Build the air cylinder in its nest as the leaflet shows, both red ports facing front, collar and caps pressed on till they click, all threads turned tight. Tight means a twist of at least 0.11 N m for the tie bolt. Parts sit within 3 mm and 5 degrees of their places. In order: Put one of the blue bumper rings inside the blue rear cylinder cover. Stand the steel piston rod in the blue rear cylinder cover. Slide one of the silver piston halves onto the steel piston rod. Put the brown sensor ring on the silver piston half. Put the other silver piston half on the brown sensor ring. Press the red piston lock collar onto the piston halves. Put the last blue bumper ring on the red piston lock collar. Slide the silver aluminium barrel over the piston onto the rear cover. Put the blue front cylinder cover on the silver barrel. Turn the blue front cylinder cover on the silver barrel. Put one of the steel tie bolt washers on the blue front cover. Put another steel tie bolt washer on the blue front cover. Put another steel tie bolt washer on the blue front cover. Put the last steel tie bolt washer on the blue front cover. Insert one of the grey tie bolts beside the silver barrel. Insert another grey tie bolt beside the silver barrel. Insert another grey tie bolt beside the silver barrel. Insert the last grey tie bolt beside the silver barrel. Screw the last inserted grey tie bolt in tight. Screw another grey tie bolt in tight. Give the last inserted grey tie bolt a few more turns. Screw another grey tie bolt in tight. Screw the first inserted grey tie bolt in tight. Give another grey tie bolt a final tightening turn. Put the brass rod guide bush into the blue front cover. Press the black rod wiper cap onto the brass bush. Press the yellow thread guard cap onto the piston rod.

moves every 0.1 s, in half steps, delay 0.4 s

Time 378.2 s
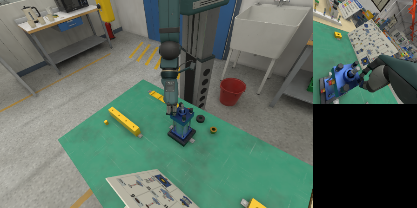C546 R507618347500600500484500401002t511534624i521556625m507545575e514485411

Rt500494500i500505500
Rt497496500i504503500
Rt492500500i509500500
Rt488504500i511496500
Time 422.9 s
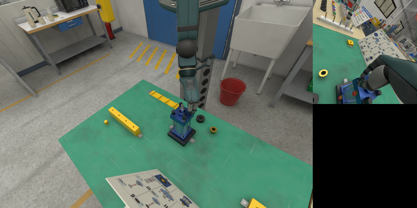C546 R526619348500600500496500400002t513534625i517558626m506545571e524484410

Rt491501500i509499500
Rt487505500i511496500
Rt490507500i509494500
Rt496507499i503493499
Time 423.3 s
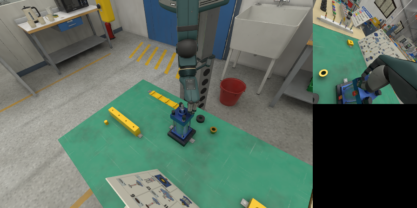C546 R526619348500600500496500400008t516531625i515562626m506545571e524484410

Rt504509499i498491498
Rt508510498i495490497
Rt509506499i496494498
hold
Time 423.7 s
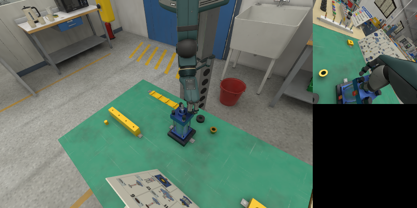C546 R526619348500600500496500400004t504533625i526560626m506545571e524484410

Ri497495498
Rt508505499i496495498
R500500500t509506498i496495497
Rt509506498i495494497
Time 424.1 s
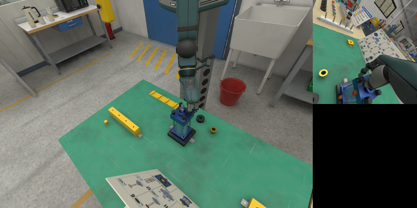C546 R526619348500600500496500400000t506539624i525554625m506545571e524484410

Rt509508497
Rt509508497i497493497
Ri499492498
Rt504500500i498501500
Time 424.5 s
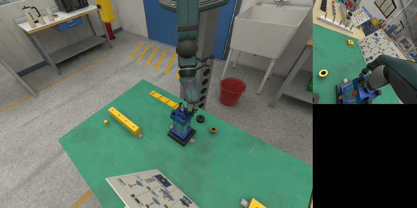C546 R526619348500600500496500400000t508537625i522556626m506545571e524484410

Rt503497500i499504500
Rt502495500i499505500
Rt498496500i501503500
Rt492499500i506501500
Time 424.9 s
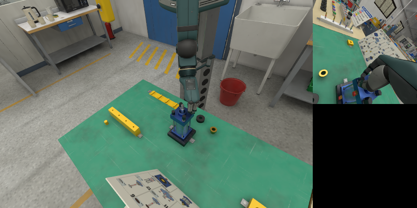C546 R526619348500600500496500400002t514534624i517558625m506545571e524484410

Rt488503500i511497500
Rt488506500i511495500
Rt494507500i506494500
Rt501509500i499492499
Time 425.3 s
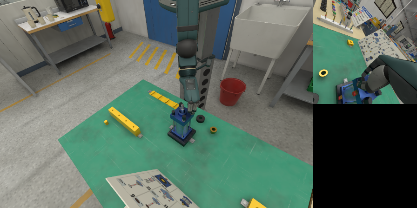C546 R526619348500600500496500400009t516530625i516563626m506545571e524484410

Rt507510499i495490498
Rt508509498i495490497
Rt508505499i497495498
Rt508505499i497495498
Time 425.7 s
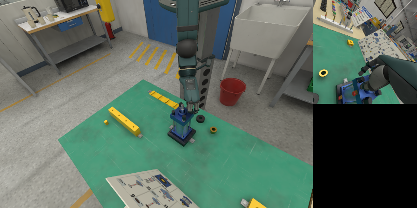C546 R526619348500600500496500400002t503534625i528558626m506545571e524484410

Rt509505499i497495498
Rt509506498i496495497
Rt509506498i496494497
Rt509507497i495494497
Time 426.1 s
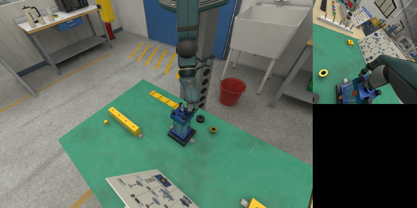C546 R526619348500600500496500400000t506538624i524554625m506545571e524484410

Rt509508497
hold
Rt507510497
Rt503498500i499503500
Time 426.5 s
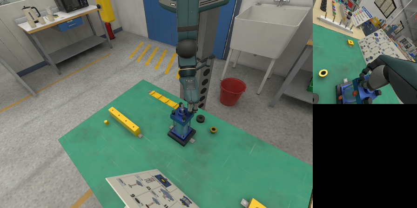C546 R526619348500600500496500400000t509536625i521557625m506545571e524484410

Rt502495500i499505500
Rt500495500
Rt494498500i504502500
Rt489502500i509499500
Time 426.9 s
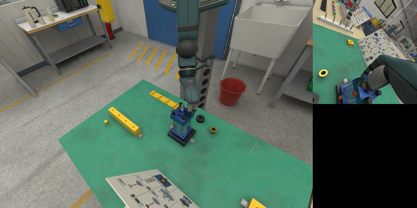C546 R526619348500600500496500400002t514534625i516558625m506545571e524484410

Rt488505500i512495500
Rt492507500i508494500
Rt499508499i502493499
Rt505509499i497491498
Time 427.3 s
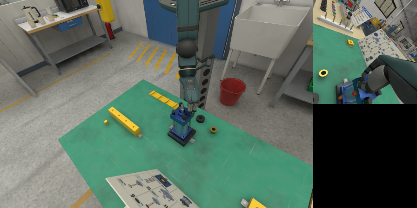C546 R526619348500600500496500400009t515530625i516563625m506545571e524484410

Rt508509499i495490498
Rt508506500i496494499
hold
Rt508505499i497495498
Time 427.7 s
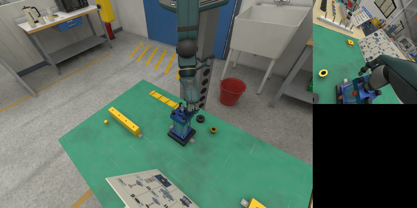C546 R526619348500600500496500400002t504535625i528558626m506545571e524484410

Rt508506498i496495497
Rt509506498
Rt509507497i495494497
Rt509508497
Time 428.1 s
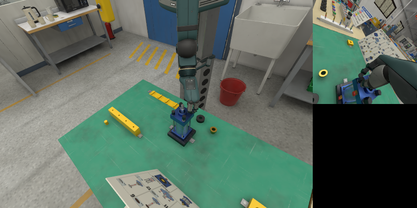C546 R526618348500600500496500400000t506537625i524554626m506545571e524484410

Rt509509497i497493497
hold
Rt504499500i498502500
Rt503496500i499504500
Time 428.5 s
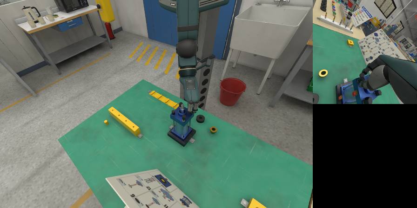C546 R526619348500600500496500400000t510535625i520557626m506545571e525484410

Rt501495500i499505500
Rt497497500i503503500
Rt491500500i507500500
Rt488504500i511496500
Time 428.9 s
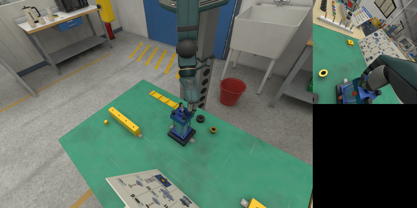C546 R526619348500600500496500400003t515534625i516559626m506545571e524484410

Rt489506500i510495500
Rt495507499i504494499
Rt502509499i498492498
Rt507510499i495490498
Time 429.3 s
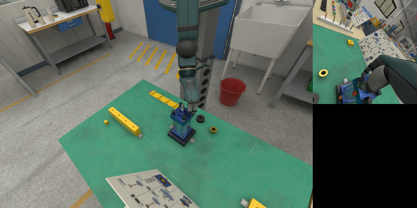C546 R526619348500600500496500400009t513530625i519563626m506545571e524484410

Rt509506500
R500500500i497495499
Rt508505499i497495498
Rt508506498i496495497
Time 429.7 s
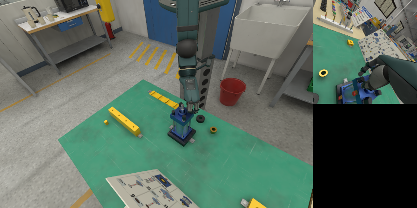C546 R526619348500600500496500400000t503536625i527557625m506545571e524484410

Rt509506498
Rt509507497i496494497
Rt509507497i496493497
Rt509508497
